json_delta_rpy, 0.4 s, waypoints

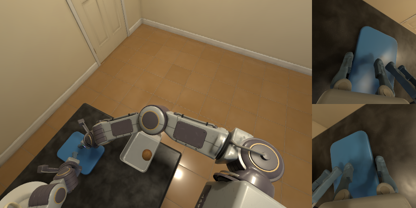R 576 1 941, 58 27 -77, 14 -96 -23, 52. L 561 103 942, 63 -9 -77, 14 -96 22, 49. Base. Camera 199 -54 1613, 29 -40 -87, -81 -58 0

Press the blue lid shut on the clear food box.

{"right": {"position": {"x": 0.0, "y": 0.1, "z": -8.7}}, "left": {"position": {"x": 0.0, "y": 0.0, "z": -8.0}, "rotation": {"roll": 0.0, "pitch": -0.1, "yaw": 0.0}}, "base": {"forward": 0.0, "left": 0.1, "turn_left": 0.0}}
